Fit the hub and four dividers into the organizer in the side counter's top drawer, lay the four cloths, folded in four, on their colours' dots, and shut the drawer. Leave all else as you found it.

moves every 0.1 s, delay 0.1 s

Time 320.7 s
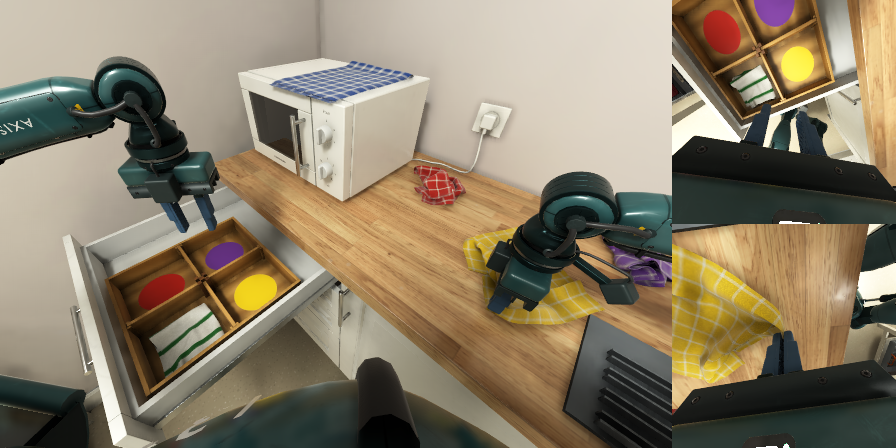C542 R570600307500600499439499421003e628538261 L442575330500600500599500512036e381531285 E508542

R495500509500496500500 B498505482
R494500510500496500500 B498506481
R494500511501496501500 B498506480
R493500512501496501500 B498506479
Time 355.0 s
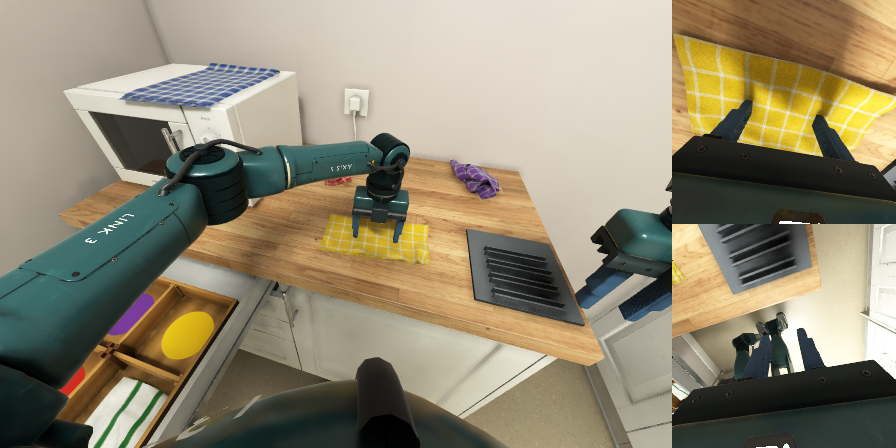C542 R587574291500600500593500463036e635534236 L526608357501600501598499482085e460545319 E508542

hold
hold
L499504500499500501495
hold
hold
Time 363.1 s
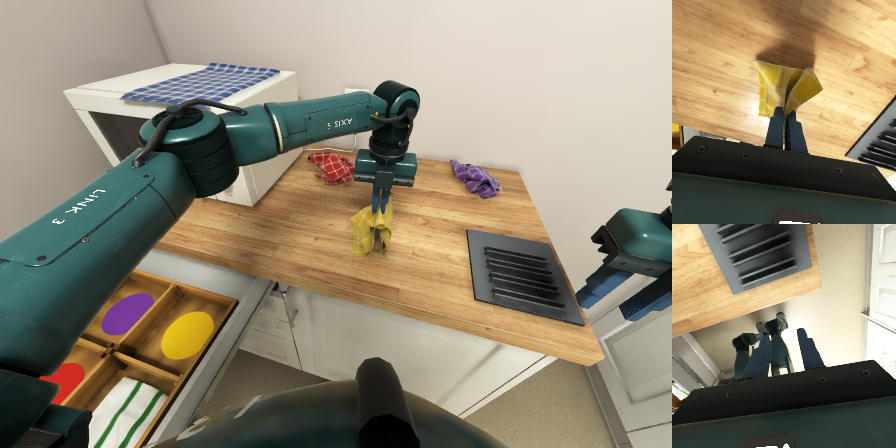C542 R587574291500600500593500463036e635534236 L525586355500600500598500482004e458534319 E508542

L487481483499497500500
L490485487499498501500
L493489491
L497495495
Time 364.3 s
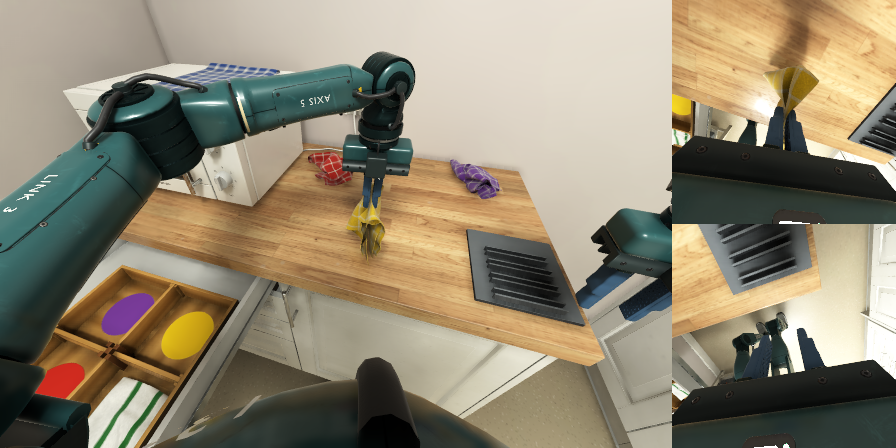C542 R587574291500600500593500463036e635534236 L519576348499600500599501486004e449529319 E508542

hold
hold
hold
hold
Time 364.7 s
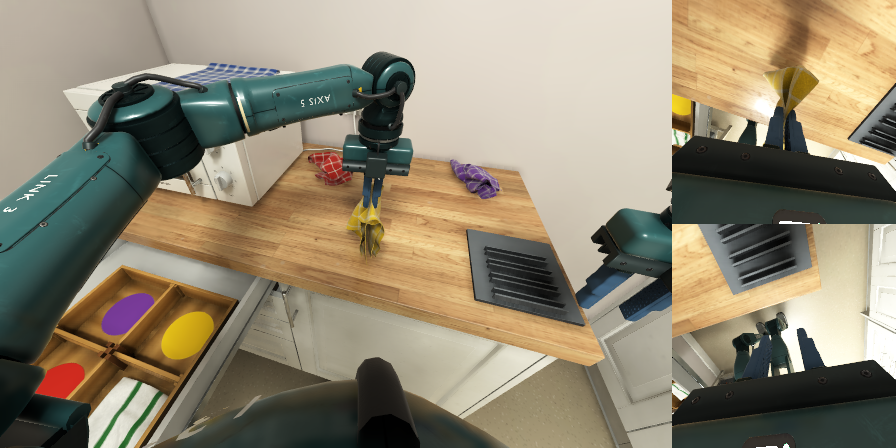C542 R587574291500600500593500463036e635534236 L519576348499600500599501486004e449529319 E508542

hold
hold
B501498506
B502495519
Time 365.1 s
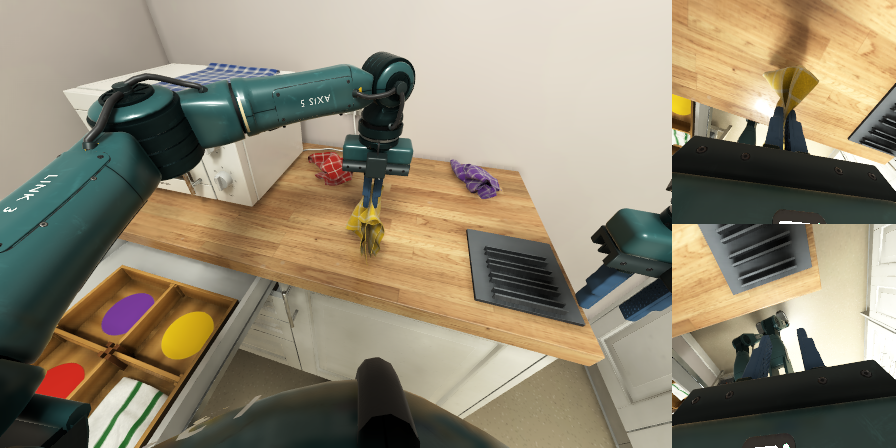C542 R587574291500600500593500463036e635534236 L519576348499600500599501486004e449529319 E508542

B504491534
B506487547
B508483558
B509481567
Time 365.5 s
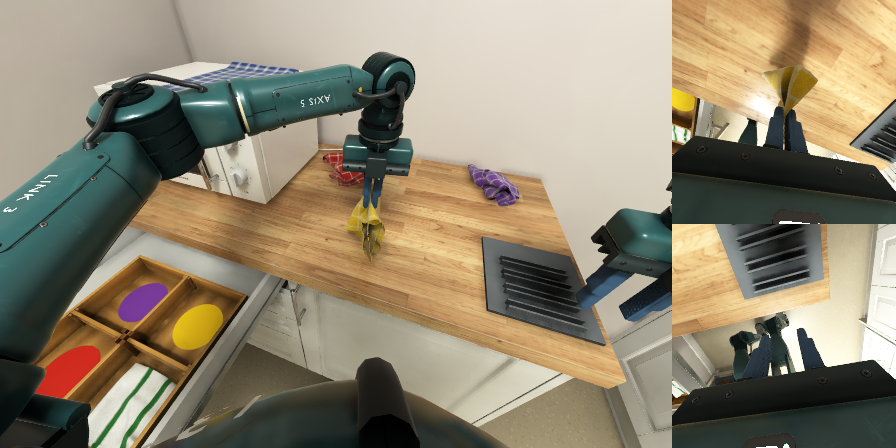C542 R587574291500600500593500463036e635534236 L519576348499600500599501486004e450529319 E508542

B509480572
B509479574
L500500500500499500500 B510479575
B510480572
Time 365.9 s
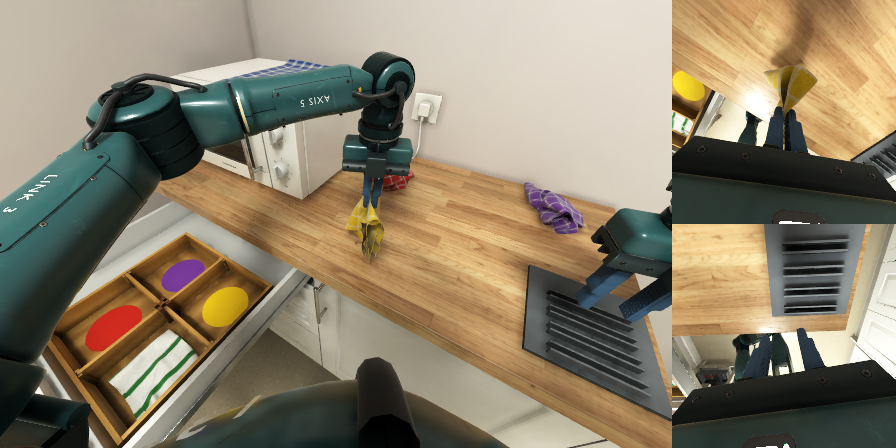C542 R587574291500600500593500463036e635534236 L519576348500600500599500486004e449529319 E508542

B508482564
B507484556
B505488543
B504492530
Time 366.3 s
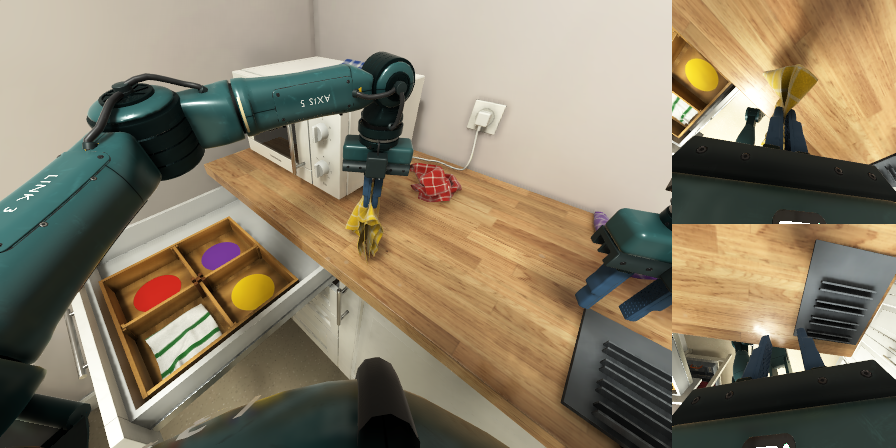C542 R587574291500600500593500463036e635534238 L519576348500600500599500486004e449529319 E508542

B502496516
hold
hold
hold
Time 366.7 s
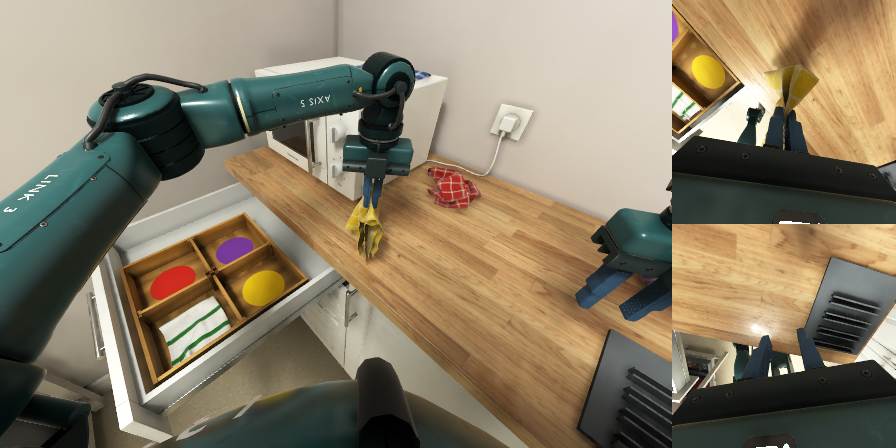C542 R587574291500600500593500463036e635534236 L519576348499600500599501486004e450529319 E508542

hold
hold
hold
hold
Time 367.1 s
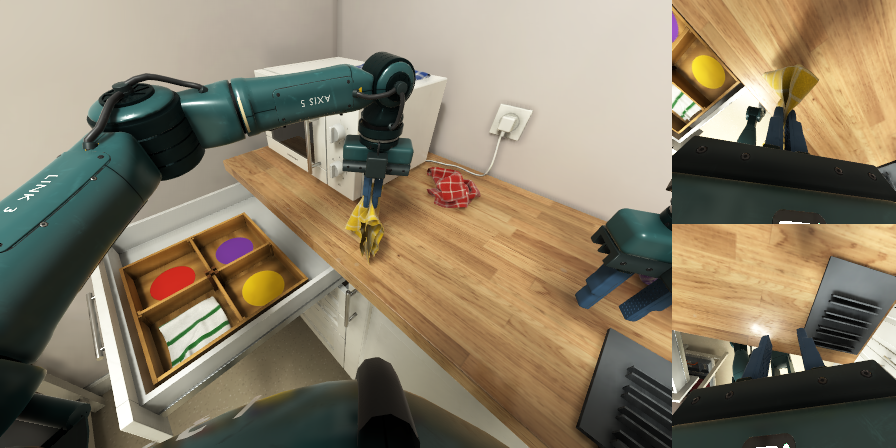C542 R587574291500600500593500463036e635534236 L519576348499600500599501486004e450529319 E508542

hold
hold
hold
hold
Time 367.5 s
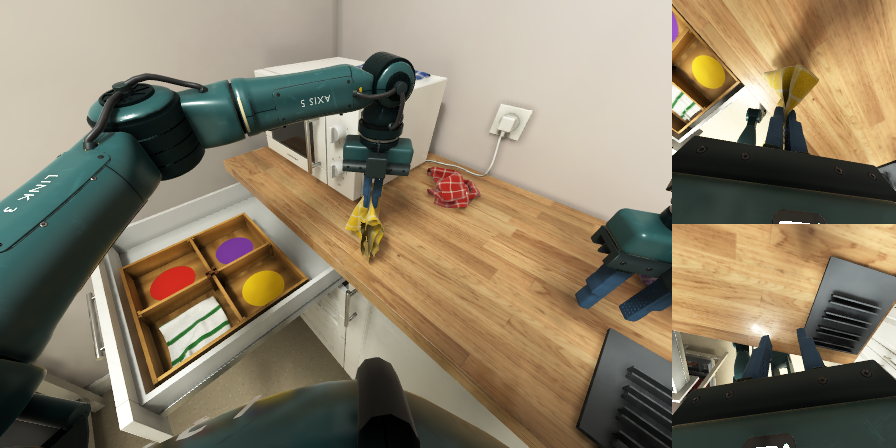C542 R587574291500600500593500463036e635534236 L519576348499600500599501486004e450529319 E508542

hold
hold
hold
hold
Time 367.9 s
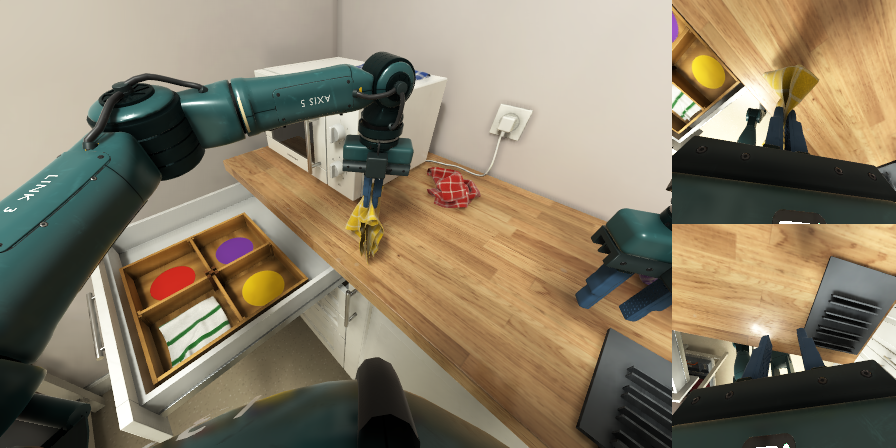C542 R587574291500600500593500463036e635534236 L519576348499600500599501486004e450529319 E508542

hold
L493501502500496500500
L486503505500492499500
L478504508501488498500
L473505510501485498500
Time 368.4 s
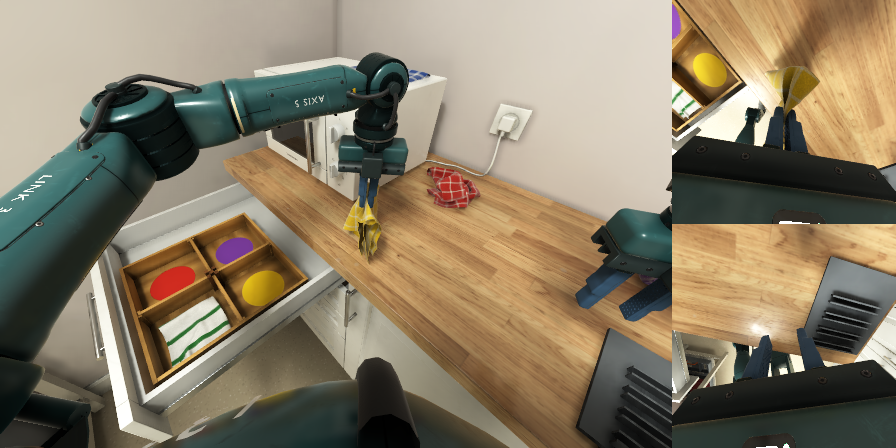C542 R587574291500600500593500463036e635534236 L515577349500600500600500494004e444530319 E508542

L471505511500483498500
L471505511500483498500
L471506510501484498500
L470506510501484498500
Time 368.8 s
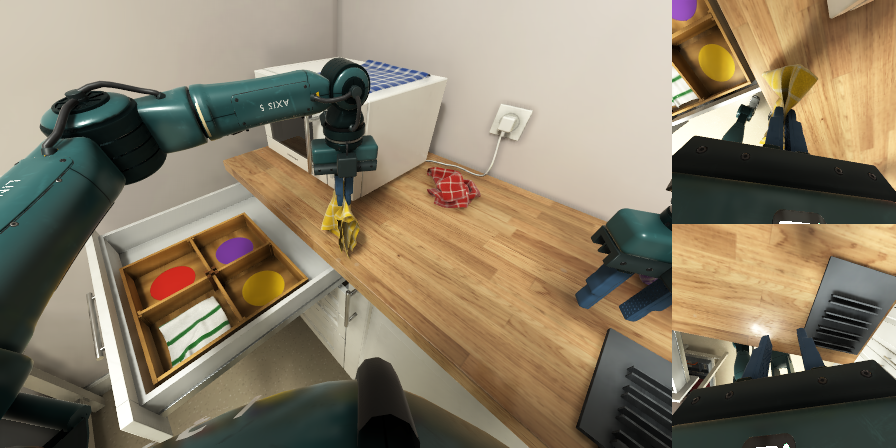C542 R587574291500600500593500463036e635534236 L503579354503600502598497518004e432531319 E508542

L471505511501484498500
L471505511501483498500
L470505511501483498500
L471505511500483498500
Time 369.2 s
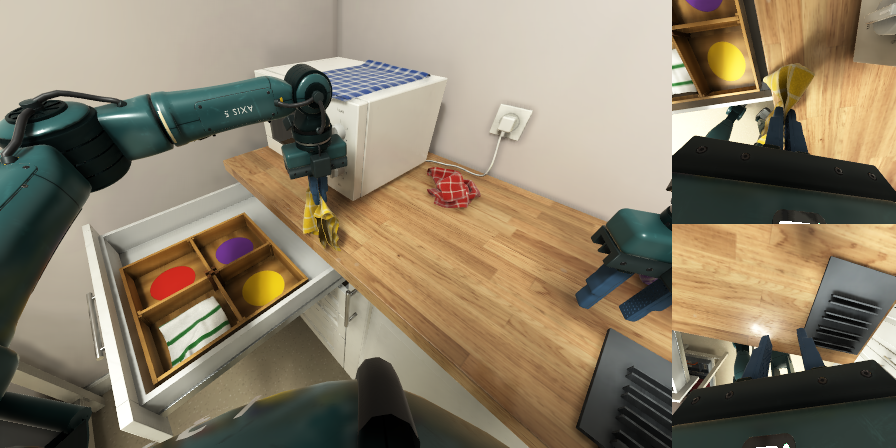C542 R587574291500600500593500463036e635534236 L490582359506600504591493541004e422533316 E508542

L471505511500484498500
L472505510501484498500
L477504508501487499500
L483503506500491499500
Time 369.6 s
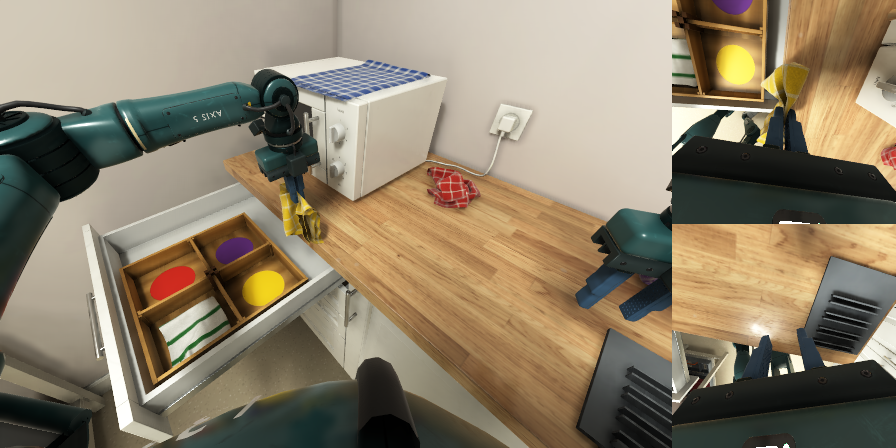C542 R587574291500600500593500463036e635534236 L478584363508600506578490561004e414535313 E508542

L492502503
L498500501500498500500
hold
hold
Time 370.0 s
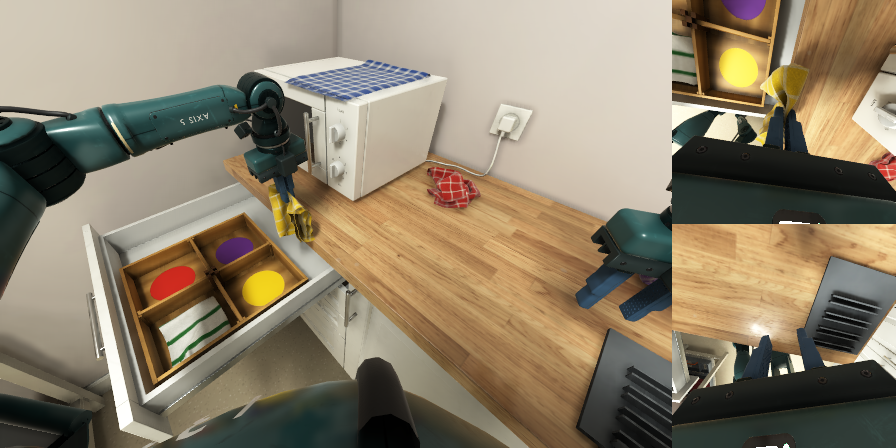C542 R587574291500600500593500463036e635534236 L475584364508599506575490566004e412535313 E508542

hold
L500506499501501499500
L499512499502501498500
L498519498503500496500
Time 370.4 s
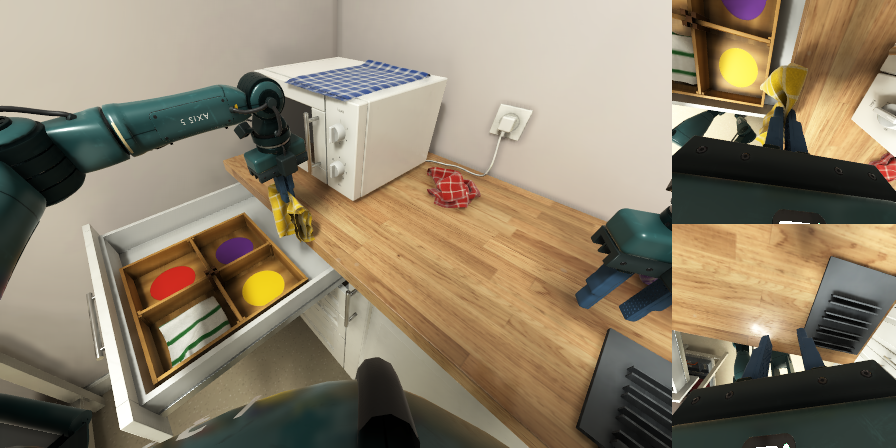C542 R587574291500600500593500463036e635534236 L475586364508599508575489565004e411536312 E508542

L497523498504499495500
L498524498504500495500
L498524498504500496500
L498525497504500496500e487509492
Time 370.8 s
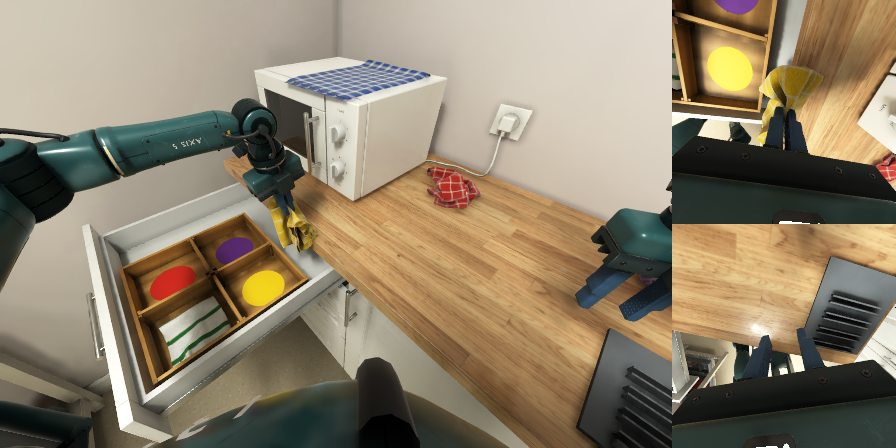C542 R587574291500600500593500463036e635534236 L474595363515598513574480565004e406542310 E508542

L497524497504500495500
L497524498504500495500
L497525497504500496500
L495523495503500497500
